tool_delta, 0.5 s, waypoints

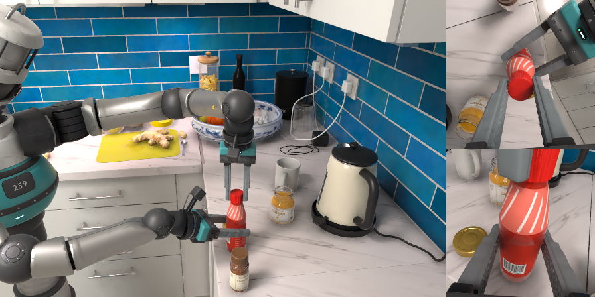R 41 582 700, 81 40 44, 49 -2 -87, 49. L 34 483 697, 0 100 -1, -100 0 6, 30. Camera 1562, 0 45 89, 100 0 0

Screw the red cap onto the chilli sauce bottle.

R500500500500499499490 L501500503500499609470
